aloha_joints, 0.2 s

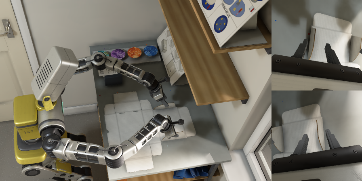R joints 99 30 -100 64 -91 57 -145, 676 -185 889, 52 16 -84, 5 -99 -15, 51. L joints 101 4 -108 45 -81 54 -143, 685 15 888, 51 -20 -84, -14 -98 15, 50. Torso joints 274. Base. Camera 196 -1030 2433, 17 59 -79, 97 -23 4
[1.763, 0.064, -1.893, 0.788, -1.418, 0.947, -2.489, 0.45, 1.731, 0.528, -1.746, 1.110, -1.586, 0.997, -2.527, 0.46, 0.274, 0.000, 0.000, 0.000]

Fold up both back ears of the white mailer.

[1.839, 0.187, -1.932, 0.954, -1.355, 1.101, -2.458, 0.45, 1.785, 0.626, -1.765, 1.194, -1.530, 1.180, -2.540, 0.46, 0.273, 0.000, 0.000, 0.000]
